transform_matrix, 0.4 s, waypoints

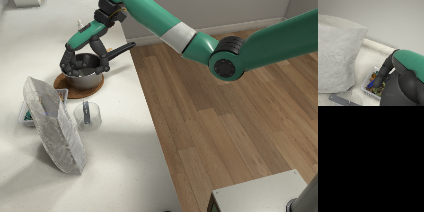R 729 -353 169, 6 28 -96, 100 -1 6, 27, tips 24 26 133, 25 91 136, 9 54 93. Camera 675 342 693, -17 -68 -71, -97 25 -1
matrix: -0.010 0.998 0.060 0.729 0.959 -0.007 0.282 -0.353 0.282 0.061 -0.957 0.169; gripper: 0.027; thumb: 0.024 0.026 0.133; index: 0.025 0.091 0.136; middle: 0.009 0.054 0.093

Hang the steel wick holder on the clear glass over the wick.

done
